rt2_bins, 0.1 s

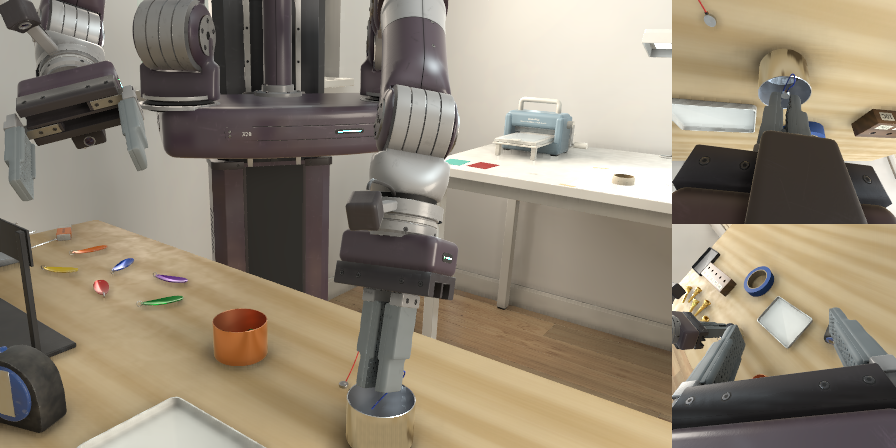R 483 -309 223, 85 6 -52, -8 -97 -24, 94. L 650 -71 62, 32 -24 -92, 80 58 12, 9. Camera 1081 -255 341, -91 30 -29, 31 95 2

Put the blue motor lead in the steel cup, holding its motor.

0 128 128 128 128 128 128 0 128 128 128 128 128 128 254
